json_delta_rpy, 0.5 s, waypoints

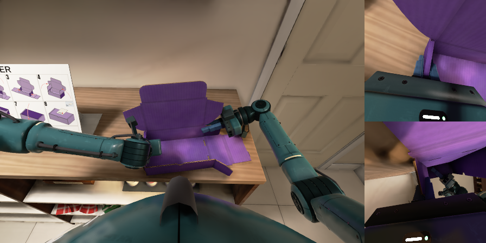R 501 -91 51, -11 93 -34, -99 -11 0, 3. L 442 122 26, 61 8 -79, 11 -99 -1, 10. Base. Head -1 48. Camera 105 -2 526, 67 -1 -74, -1 -100 0

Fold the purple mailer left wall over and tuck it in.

{"right": {"position": {"x": 1.5, "y": 0.8, "z": -0.9}, "rotation": {"roll": -0.1, "pitch": -0.2, "yaw": -0.1}, "grip": 0.00}, "left": {"position": {"x": 0.8, "y": 4.0, "z": -14.6}, "rotation": {"roll": 0.5, "pitch": -1.4, "yaw": -0.6}, "grip": 0.08}, "base": {"forward": 0.0, "left": 0.2, "turn_left": 0.0}, "head": {"pan": -0.1, "tilt": 0.0}}
